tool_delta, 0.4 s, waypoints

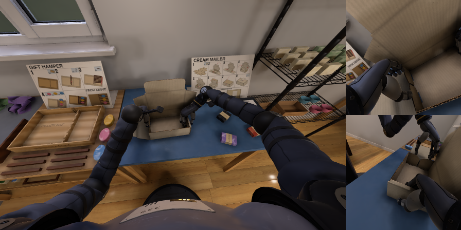R 85 585 380, 0 92 -40, -98 -7 -17, 5, tips 17 33 124, 21 52 126, 4 53 125, -12 53 122, -27 52 109. L -141 524 375, 7 100 2, 20 1 -98, 60, tips 15 -10 125, 21 -86 125, 4 -85 126, -12 -85 121, -27 -87 110. Base. Head -5 52. Camera 610, 0 79 62, 100 0 0

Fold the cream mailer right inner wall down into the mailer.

R492495516501504501495t499510497i500492497m500498499r500500499l500499499 L499500518498499500499t499501500i500501500m500499500r500500500l500500500 B500500500
